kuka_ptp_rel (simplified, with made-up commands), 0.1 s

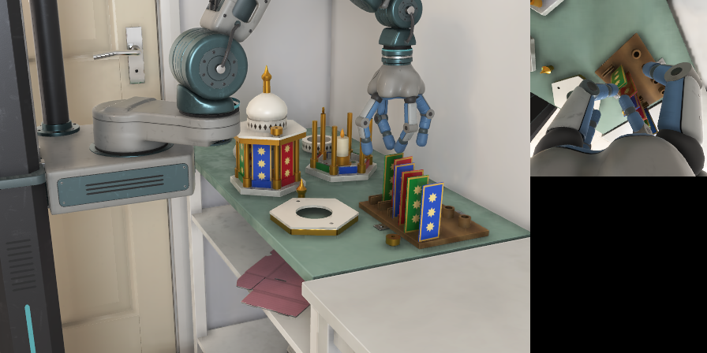R joints 44 -46 24 105 4 51 85, 564 -117 906, 0 -5 -100, 7 -100 5, 9, tips 0 -14 158, 64 0 158, 0 14 158, -64 0 157. Torso joints 583. Base. Camera -173 -1286 1304, 34 88 -33, 93 -37 -1

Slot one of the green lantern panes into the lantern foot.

PTP_REL {A1 0.02, A2 -0.02, A3 0.46, A4 0.36, A5 -0.07, A6 -0.82, A7 0.10}
GRIP(9.0)
